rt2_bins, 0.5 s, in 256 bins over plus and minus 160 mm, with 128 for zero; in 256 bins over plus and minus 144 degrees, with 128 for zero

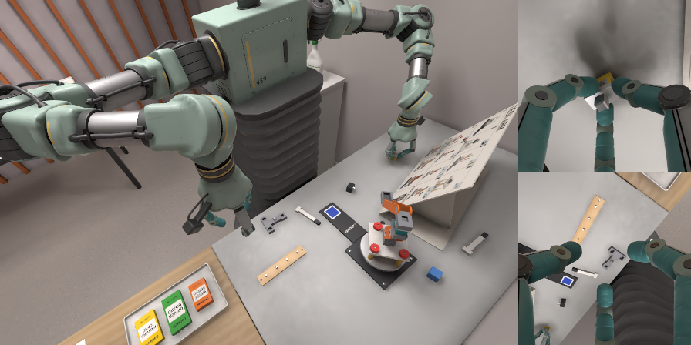R 399 -324 315, 0 0 -100, -100 0 0, 50, tips 0 -33 146, 29 16 146, -29 17 146. L 354 372 29, 1 0 -100, 91 41 1, 17, tips 0 17 146, 14 -7 146, -15 -8 146. Base. Camera 675 -383 725, -63 30 -72, 56 82 -14

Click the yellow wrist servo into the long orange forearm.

0 128 128 128 128 128 128 165 128 128 128 128 128 128 128 128 128 129 125 145 128 128 128 251 128 128 128 128 128 128 128 128 128 128 128 128
